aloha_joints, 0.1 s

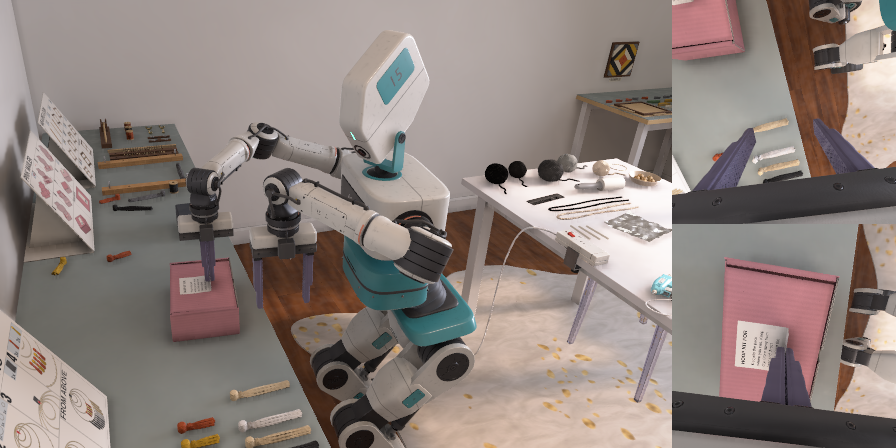R joints 110 5 -105 66 -66 87 -31, 517 -3 105, -1 0 -100, -100 2 1, 0. L joints 140 56 -115 110 121 -98 -41, 381 276 202, 0 0 -100, -100 0 0, 88. Torso joints 195. Base. Camera 577 1277 907, -26 -85 -46, -96 27 4
[2.451, 0.985, -2.014, 1.917, 2.104, -1.715, -0.711, 0.69, 1.924, 0.083, -1.831, 1.149, -1.150, 1.517, -0.546, 0.00, 0.195, 0.000, 0.000, 0.000]

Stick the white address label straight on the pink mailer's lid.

[2.450, 0.985, -2.014, 1.917, 2.104, -1.715, -0.711, 0.69, 1.923, 0.090, -1.830, 1.159, -1.152, 1.509, -0.543, 0.11, 0.195, 0.000, 0.000, 0.000]
